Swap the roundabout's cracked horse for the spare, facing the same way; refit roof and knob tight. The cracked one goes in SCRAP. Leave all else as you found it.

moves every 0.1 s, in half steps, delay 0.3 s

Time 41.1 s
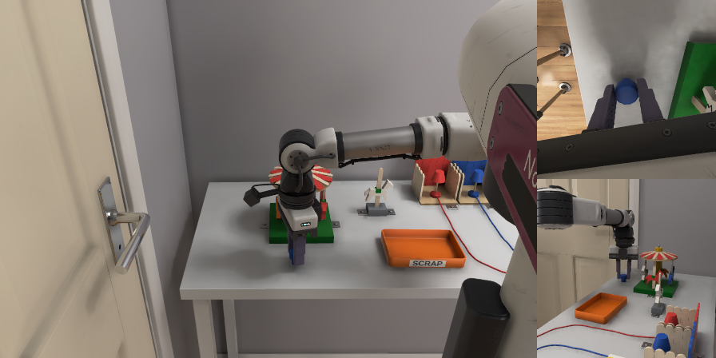C529 R509642425499600500476500597028e600575414

R500510500e500510500
R500510500e498510500
R500500500e500498500
hold
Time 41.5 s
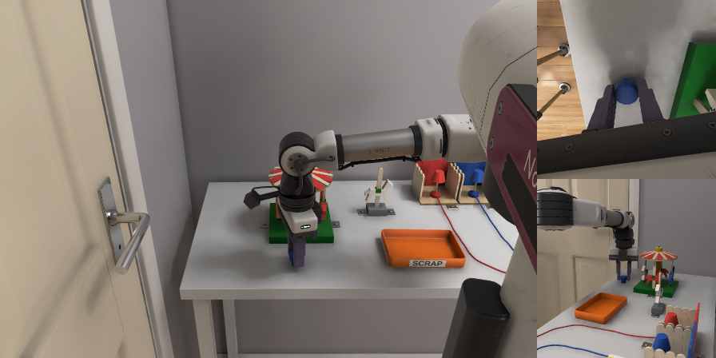C529 R509644425499600500476500597028e599576414

hold
hold
hold
hold
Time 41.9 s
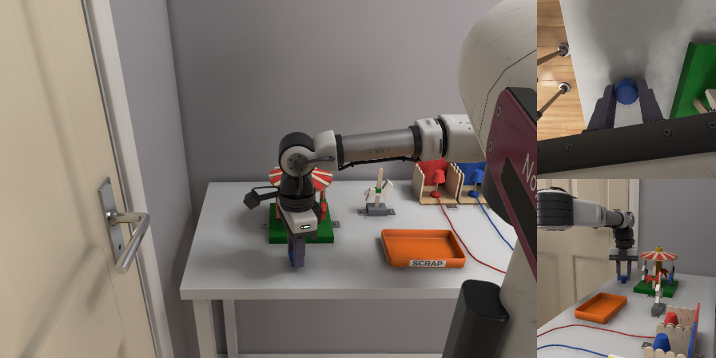C529 R509644425499600500476500597028e599575414

R500500500500502500516
hold
hold
hold
hold
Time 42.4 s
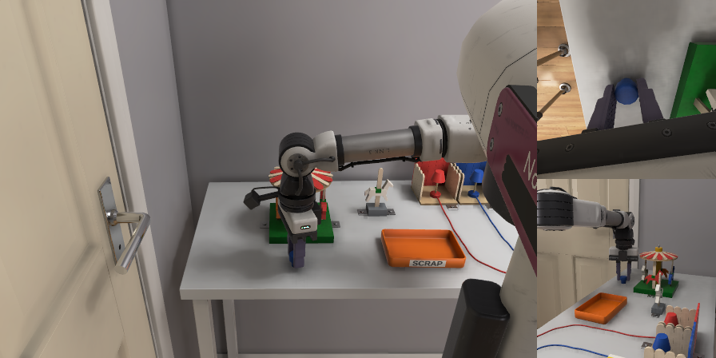C529 R509644425499600500477500597028e599576414

hold
R500490500
R500470500
R500444502502504500500
R500422504504512502500
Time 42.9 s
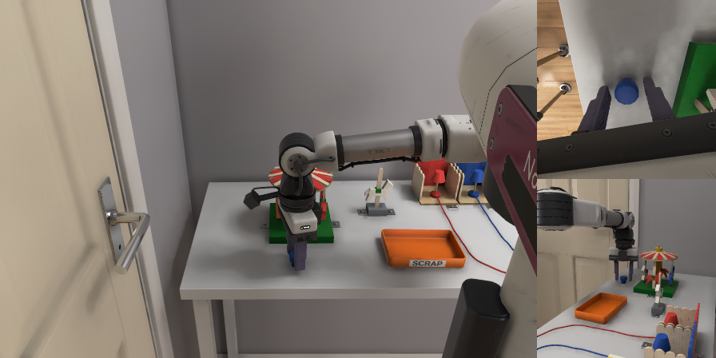C529 R509644425499600500477500597044e599576414

R501414508506520503500
R501426510507530505500
R501442512509536507500
R501448512509538507500
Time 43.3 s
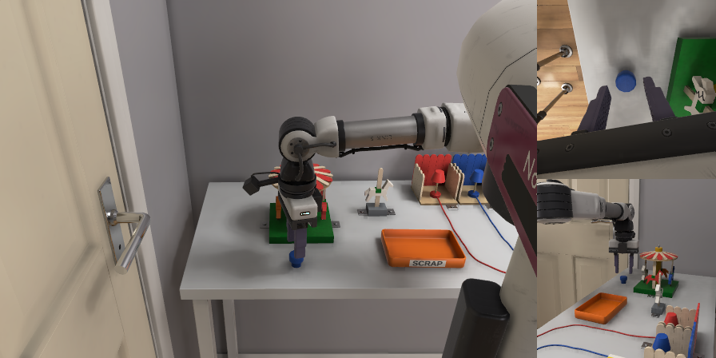C529 R509634425499600502480498598044e600570413

R501448512509538509500
R500450514509538509500
R502454518509538509500
R502458520507538511500
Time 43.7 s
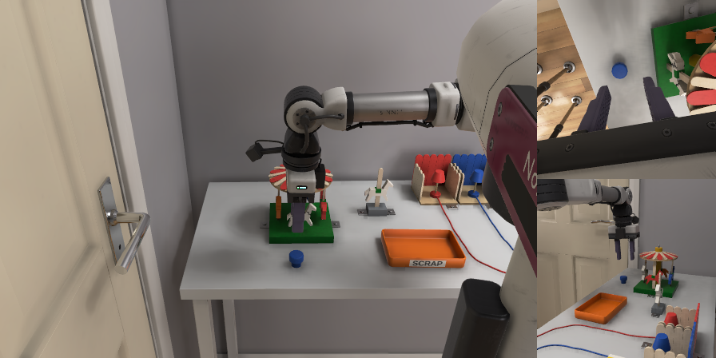C529 R510621427495600508503492600044e603562411

R505462526508538513500
R506466530508538513500
R506470535508538513500
R507476537506536513500
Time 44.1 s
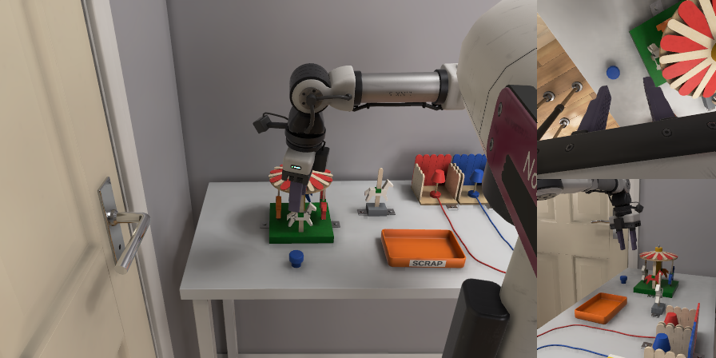C529 R510611430491598515530488595044e605556409

R507480541506536513500
R510484547506536515500
R510488551506536515500
R512490553506536517500
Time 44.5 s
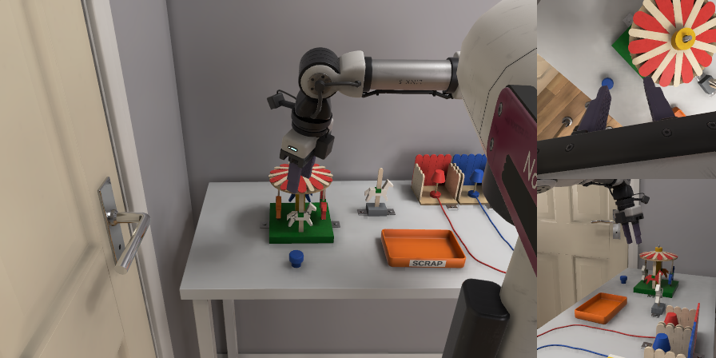C529 R511605437487596523555488583044e608553408

R512492553506536517500
R512492549504534518500
R509494541504528514500
R506494532501520510500
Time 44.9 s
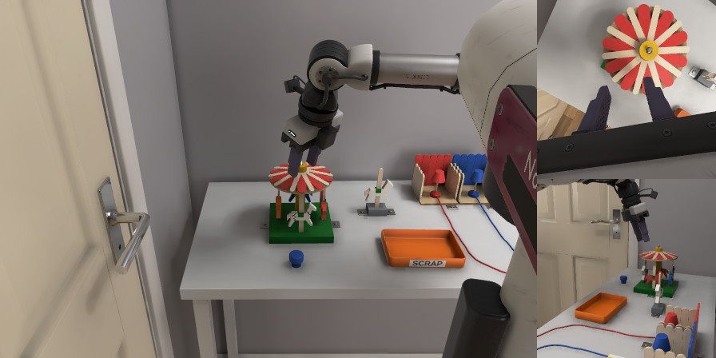C529 R513602447483594530575492566044e611553407

R502496520501512508500
R501498510500506504500
hold
hold
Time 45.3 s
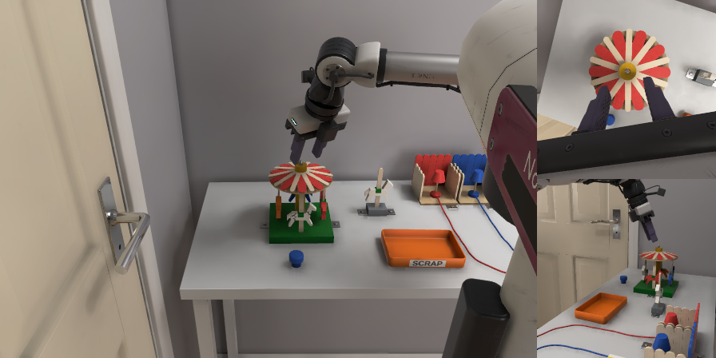C529 R515601455481591536587499550044e613554406

hold
R493518511502500500497
R488536520502500500494
R486546520
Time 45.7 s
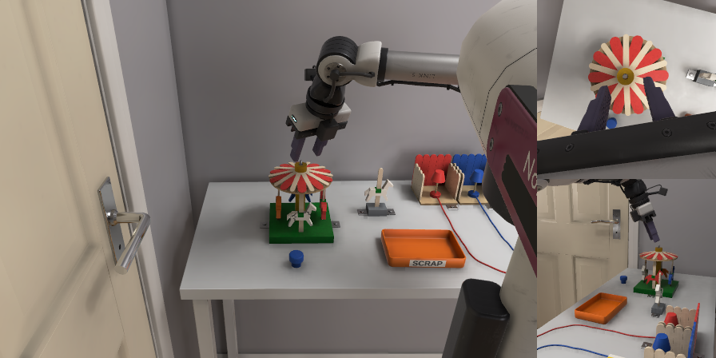C529 R515601457480591536588500547044e613554406

R492540513
R497524504
hold
hold
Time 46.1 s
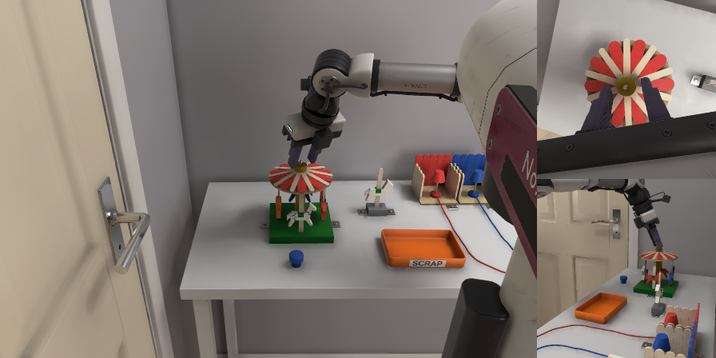C529 R513607460480591537588500547038e611557408

R500500500500498500462
hold
R500500500500500500500
hold
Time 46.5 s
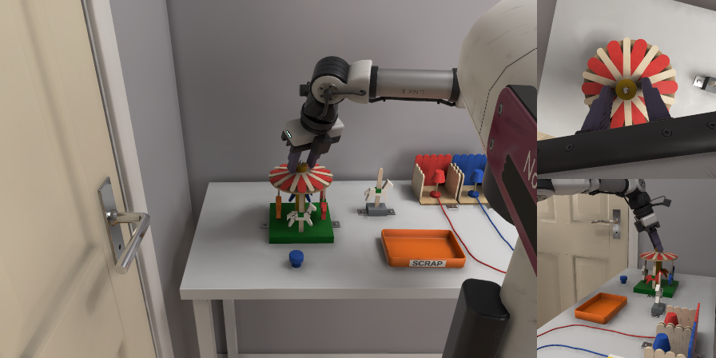C529 R513609460480591537588500547031e610558408

R500496500
R500480500
R500458500
R500436500
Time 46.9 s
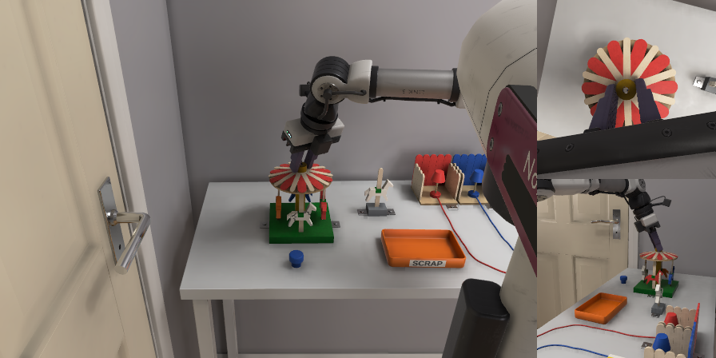C529 R513609460480591537588500548025e610558408

R498426498
R483424490
R465434478
R439462459e449498510
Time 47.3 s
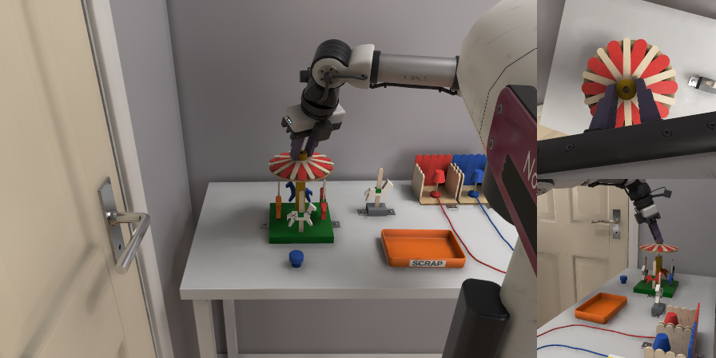C529 R513600460480591537588500548025e610555408

R419494447e438522520
R413530444e432528520
R417550448e437518514
R428570450e445524513
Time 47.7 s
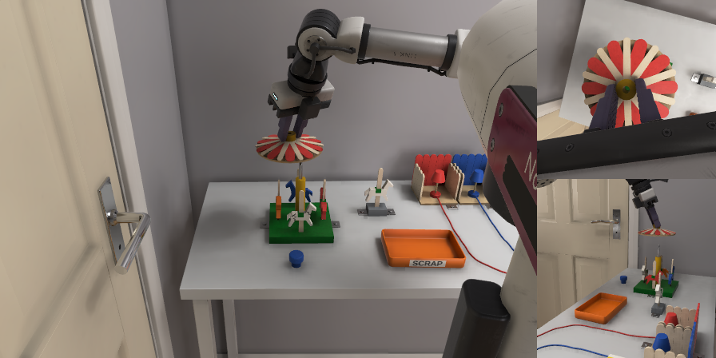C529 R505590454480591537588500548025e604550407

R436582455e449532512
R445592462
R450596466
R454596469
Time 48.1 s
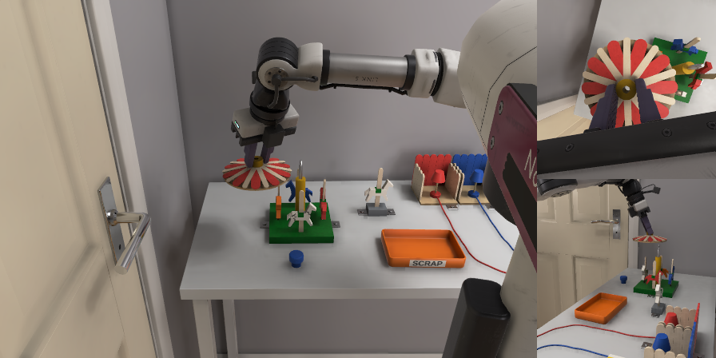C529 R489601444480591537588500547025e591555411

R458600471
R469598478
R480592484
R491572493
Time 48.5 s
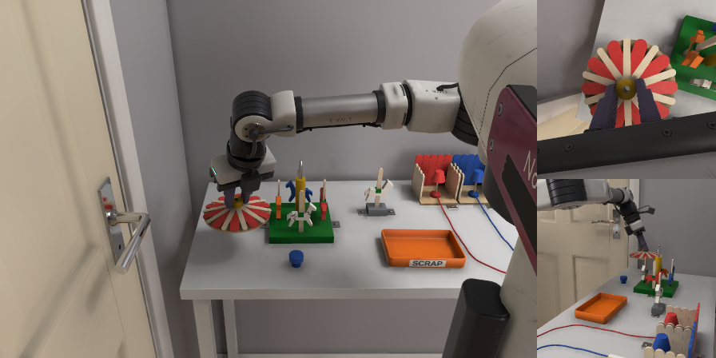C529 R478620438480591537588500547025e582563413

R496550497
R500524498
hold
hold
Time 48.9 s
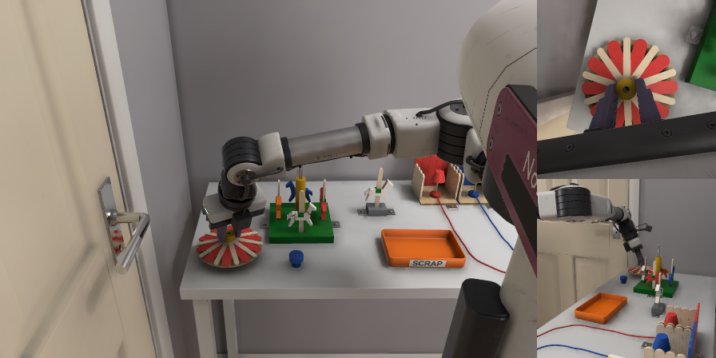C529 R475637435480591537588500547025e577572414

hold
R500500500
R500504500
R500508500
R500510500
R500510500
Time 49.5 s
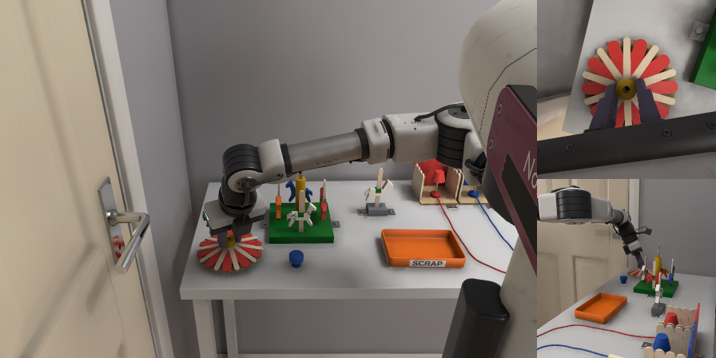C529 R475639435480591537588500548025e576573414

R500510500
R500500500
hold
hold
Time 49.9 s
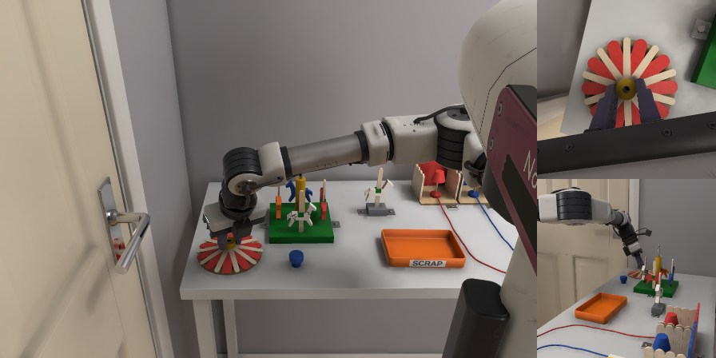C529 R475640435480591537588500548025e576574414

hold
hold
hold
R500500500500500500519
hold
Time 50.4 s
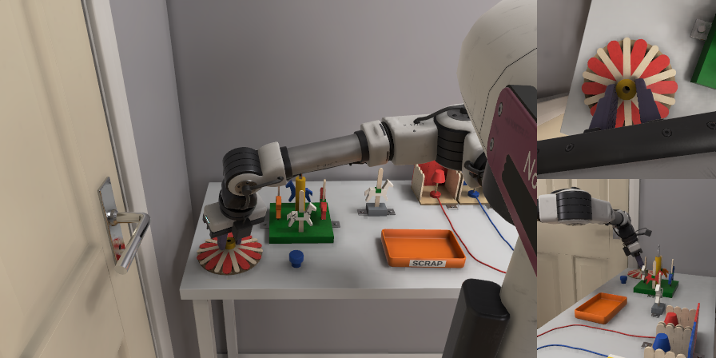C529 R475640435480591537588500548025e576574414

hold
hold
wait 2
R500498500
R500480500
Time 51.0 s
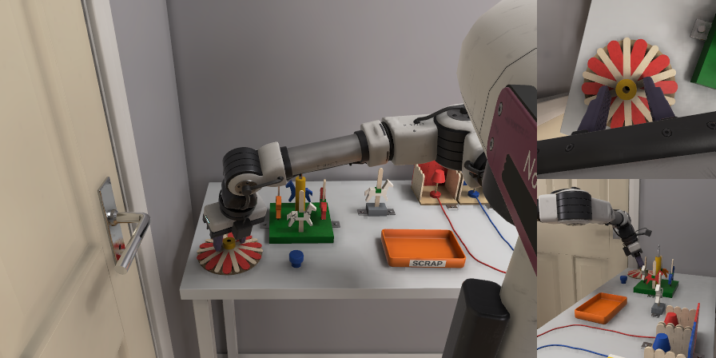C529 R475640435480591537588500548044e576574414

R502458502
R521436504500508500497
R547426506498518498500
R572432509498528498500
R590446511498534498500
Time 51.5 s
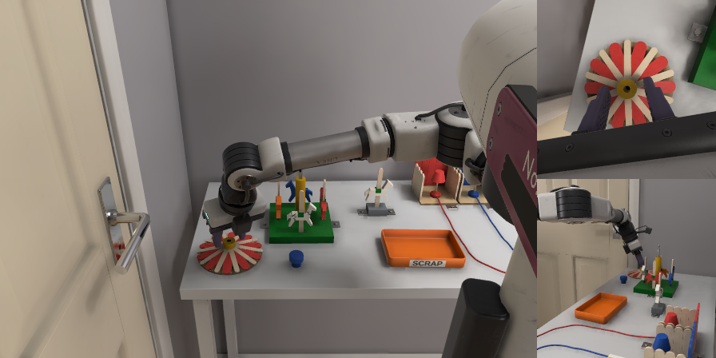C529 R475636435480591537588500548044e577572414

R598456512498536498494
R600458514498538498490
R594460513498536498500
R588462511500534498500
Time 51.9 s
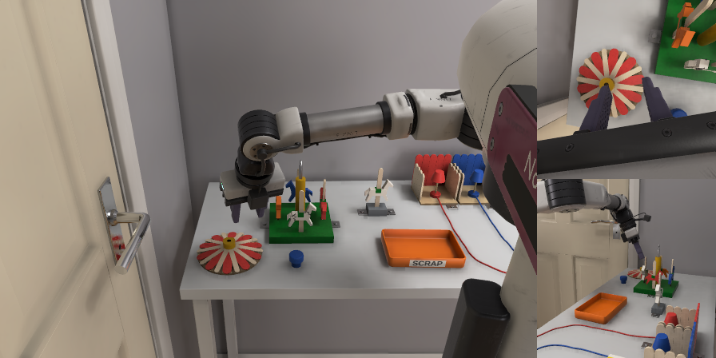C529 R487623436486591539595500532041e586564413

R569470508500526498500
R549478506500518498500
R525490503500510500500
R510496501
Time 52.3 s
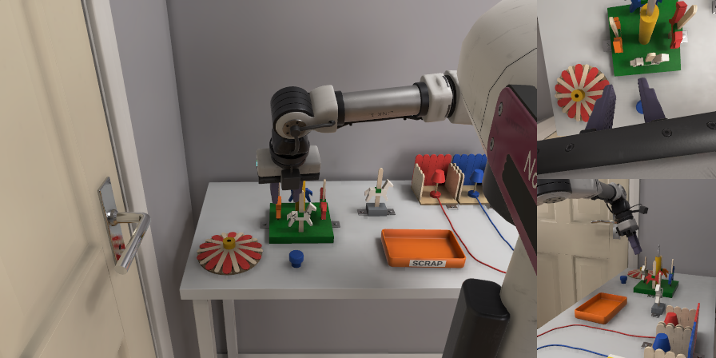C529 R506615439496592540600500508031e599558411

R502500500
hold
hold
R500510514500500498497
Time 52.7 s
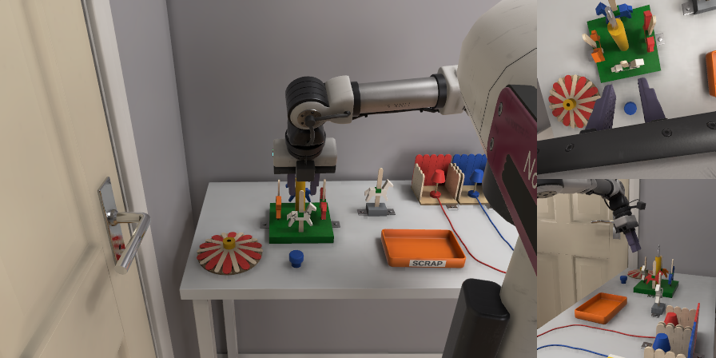C529 R513612439500591540600500500031e604556409

R499520528500500498496
R501532540
R501536540
R500532532500500500497
R498524520
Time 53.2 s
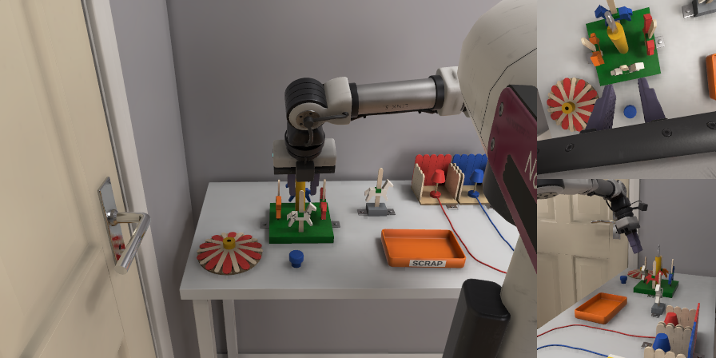C529 R513614442501592540600499500031e603557410

R499512510502500502497
hold
R500500500
R500500500500500500497
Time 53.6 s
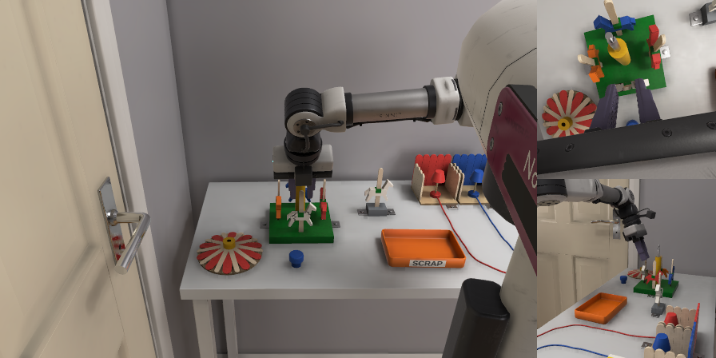C529 R513620449501592540600499500024e602561411

hold
R500500500500500500497
hold
R500500500500500500497
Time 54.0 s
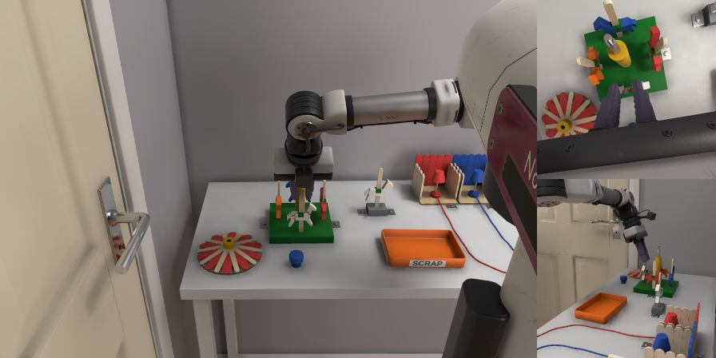C529 R513621449500591541600500500018e602561411

hold
R500500500500500500497
hold
R500496500
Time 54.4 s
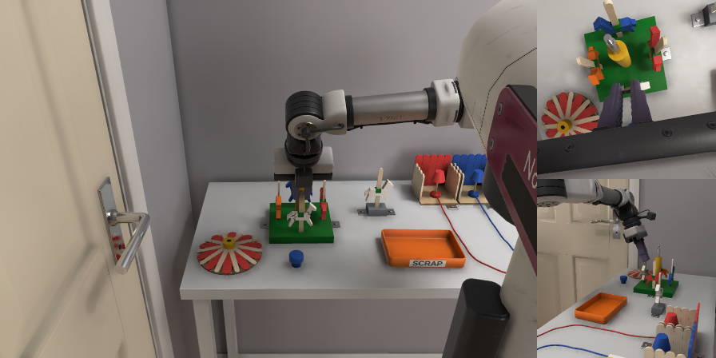C529 R513621449500591541600500500012e602561411

R500478500
R502458500
R512446497498492500500
R523450493496482502500
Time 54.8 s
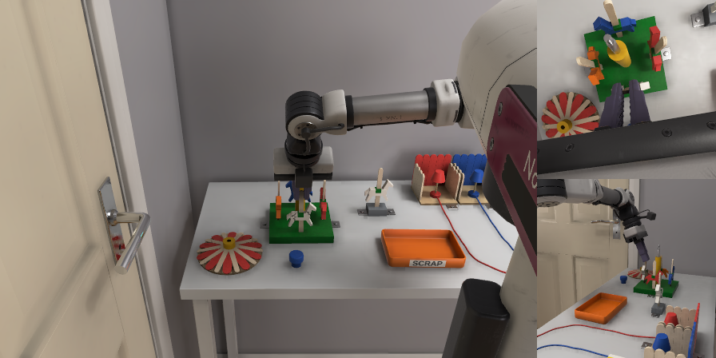C529 R513621449500591541600500500010e602561411

R537468491495472505500
R543488489495466507500
R547502488497464508500
R547504486497464508500
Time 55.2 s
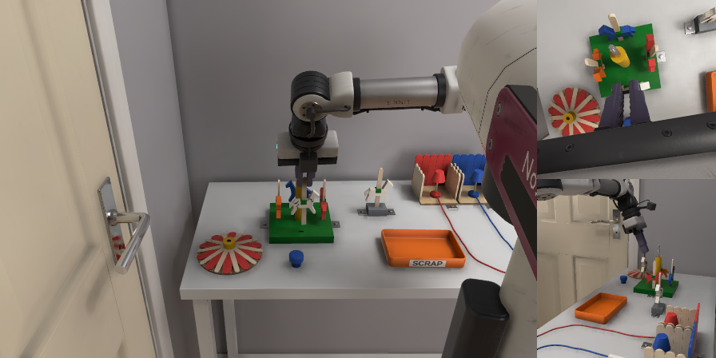C529 R515612448498592540600500505010e606557409

R547502486499464508500
R547500488499464508500
R547502488501464508500
R547502488501464510500
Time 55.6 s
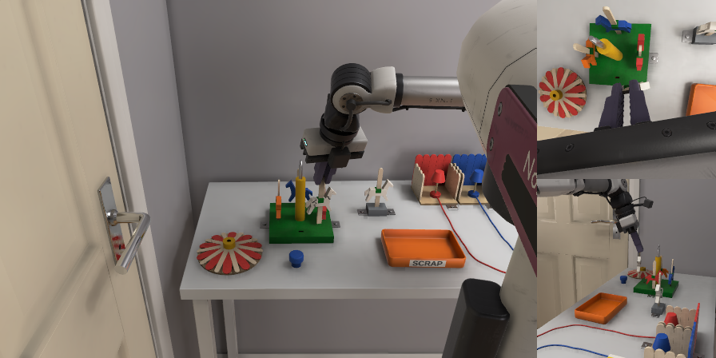C529 R524610446484592535596505529010e622560405

R547502486503464510500
R547500486505464511500
R547500486507464511500
R547500488507464511500
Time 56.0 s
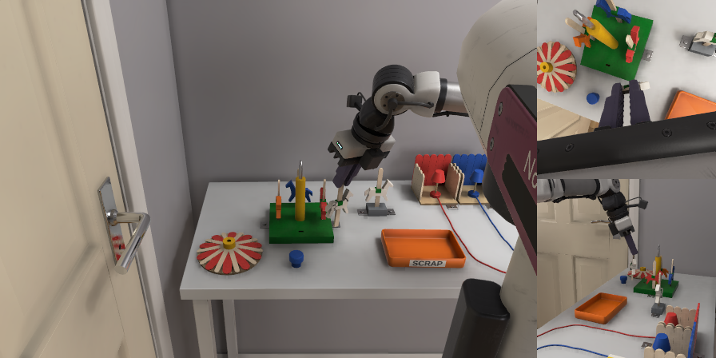C529 R534611444471591530585510552010e637567398

R547500488507466511500
R547500488507466511500
R547500486510466513500
R547500486512466513500
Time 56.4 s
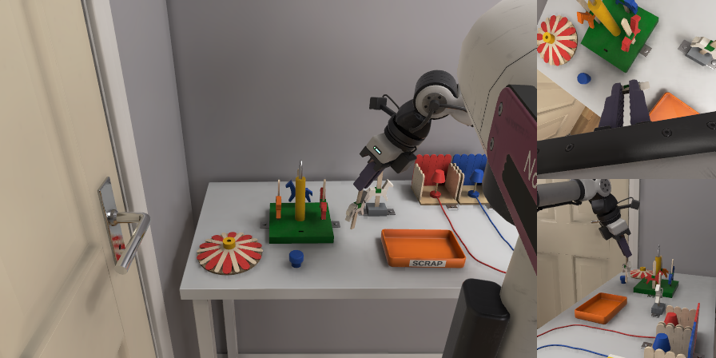C529 R543611441457587525568513572010e650576389

R547500486514468514500
R547500488514468514500
R547500488516468514500
R549500488516470514500
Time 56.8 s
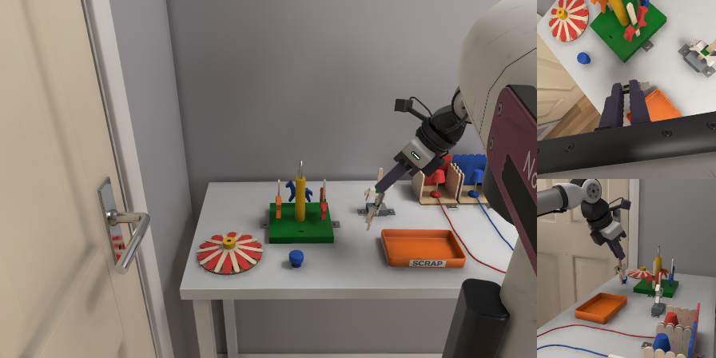C529 R553611438445581520549512587010e659587379

R547502488516472514500
R541506489516474514500
R527520493511482509500
R514530496505492505500
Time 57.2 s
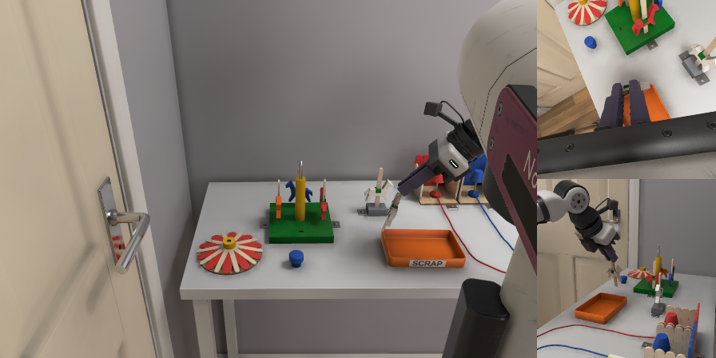C529 R563611436433573515528506596010e664599369

R504524500
R502512500500498500500
hold
hold
